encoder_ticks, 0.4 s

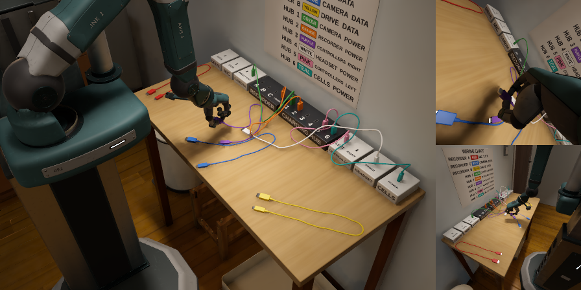R joints -96 50 125 -34 -16, 8 463 52, 16 6 -99, -31 95 0, 5, tips 18 33 106, 18 61 108, 6 45 63. Torso joints 699. Base. Camera 859 -64 897, -63 38 -68, 55 83 -5
959,2620,3473,1663,1871,5,18,33,106,18,61,108,6,45,63,699,0,0,2048

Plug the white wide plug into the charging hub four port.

921,2588,3499,1673,1878,0,18,39,103,19,55,105,6,44,63,699,0,0,2048
